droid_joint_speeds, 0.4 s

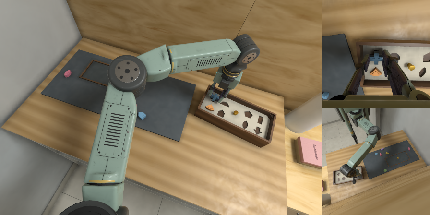R joints -19 106 95 76 74 89 -49, 794 -202 72, 0 0 -100, -14 -99 0, 33. Torso joints 618. Base. Camera 321 -78 660, 48 12 -87, 33 -94 5

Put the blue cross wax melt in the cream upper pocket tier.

[0.00, -0.03, 0.02, 0.02, 0.02, -0.03, -0.01, 1.00, 0.000, 0.000, 0.000, 0.000]
